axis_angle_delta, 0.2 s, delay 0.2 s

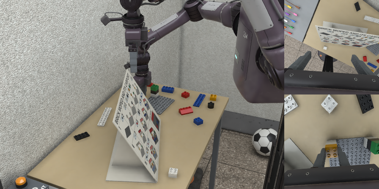R 469 -450 65, 0 0 -100, -51 -86 0, 31. L 484 -12 445, 0 0 -100, 0 -100 0, 110. Base. Camera 442 1041 902, 1 -87 -48, -100 -1 -1

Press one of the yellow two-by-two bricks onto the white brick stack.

right position: 0.0 0.0 0.1; rotation: -0.03 -0.72 0.69 0.1; gripper: 5.1
left position: -0.1 0.1 0.1; rotation: -0.90 -0.44 0.07 0.1
base: 0.0 0.0 0.0
